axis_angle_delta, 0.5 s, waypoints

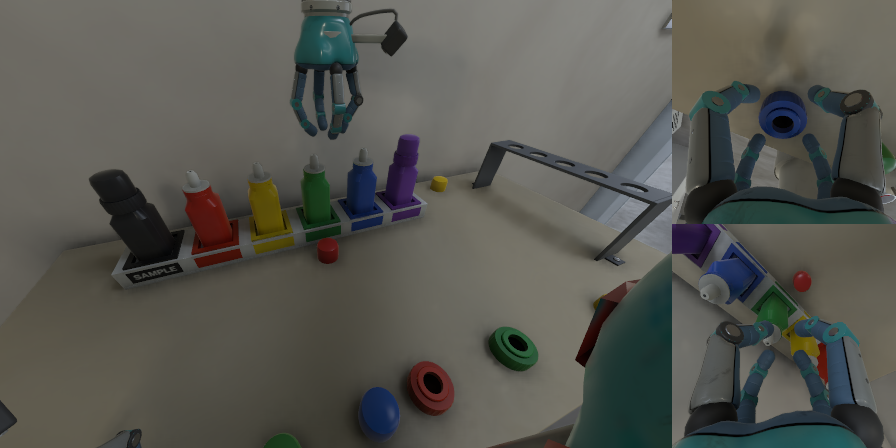R 454 -258 244, 1 0 -100, 27 96 1, 33, tips 0 -23 123, 23 0 123, 0 23 123, -23 0 123. L 236 106 30, 0 1 -100, 86 -51 -1, 64, tips 0 39 123, 39 0 123, 0 -39 123, -39 0 123. Base. Head -36 38. Camera 146 -51 340, 64 -46 -62, -59 -81 0

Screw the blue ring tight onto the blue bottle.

right position: 0.0 0.0 0.0; gripper: 3.3; index: 0.0 0.0 0.0; middle: 0.0 0.0 0.0; ring: 0.0 0.0 -0.1
left position: 0.0 0.0 -1.1; rotation: -0.72 -0.66 -0.21 0.1; gripper: 5.3; thumb: 0.0 -0.9 0.0; index: -0.9 0.0 0.0; middle: 0.0 0.9 0.0; ring: 0.9 0.0 0.0
head: 0.0 -0.2
